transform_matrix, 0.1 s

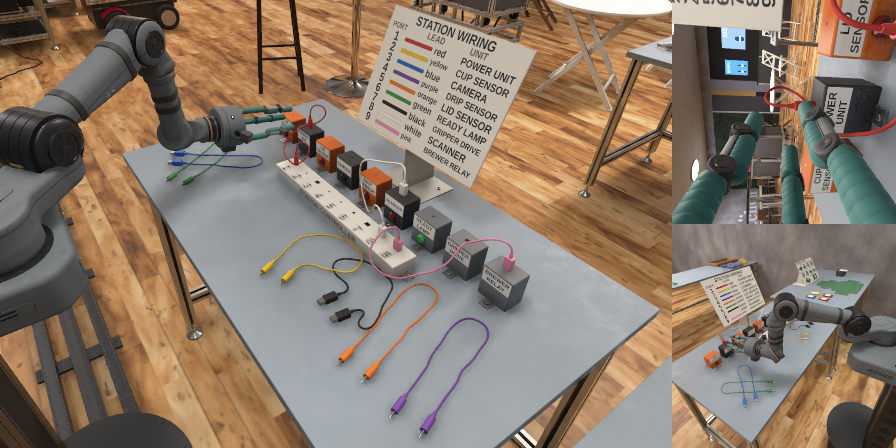R 735 304 128, 99 0 -13, -9 -73 -68, 41. Base. Camera 178 -742 694, 45 64 -62, 82 -57 0
matrix: 0.098 -0.088 0.991 0.735 -0.683 -0.731 0.002 0.304 0.724 -0.677 -0.132 0.128; gripper: 0.041
base: 0.000 0.000 0.000

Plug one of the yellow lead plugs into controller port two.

matrix: 0.102 -0.104 0.989 0.682 -0.691 -0.723 -0.005 0.300 0.716 -0.683 -0.146 0.155; gripper: 0.045
